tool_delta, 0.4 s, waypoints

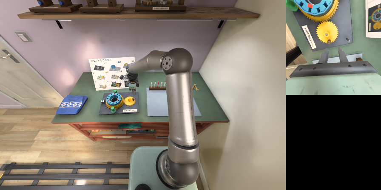R -72 597 536, 0 100 0, 8 0 100, 32. Base. Head 0 50. Camera 724, 0 77 64, 100 0 0

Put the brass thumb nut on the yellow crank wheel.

R375564493500500549501 B500500500
